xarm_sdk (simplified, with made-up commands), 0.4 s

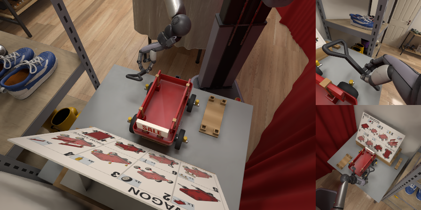R 314 -537 121, 55 -22 -80, -41 -91 -3, 5, tips 13 30 104, 20 47 105, 5 47 105, -8 36 47. Base. Camera 792 -516 653, -51 3 -86, 6 100 0
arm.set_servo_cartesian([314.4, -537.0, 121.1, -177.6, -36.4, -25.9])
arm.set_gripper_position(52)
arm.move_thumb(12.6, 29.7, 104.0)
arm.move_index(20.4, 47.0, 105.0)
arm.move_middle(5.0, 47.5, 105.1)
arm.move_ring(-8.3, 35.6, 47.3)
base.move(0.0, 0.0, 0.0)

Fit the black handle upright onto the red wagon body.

arm.set_servo_cartesian([318.4, -490.7, 158.3, -178.2, -56.1, -25.7])
arm.set_gripper_position(0)
arm.move_thumb(14.6, 46.0, 97.6)
arm.move_index(18.4, 38.5, 101.4)
arm.move_middle(4.6, 39.7, 101.5)
arm.move_ring(-8.3, 35.7, 47.4)
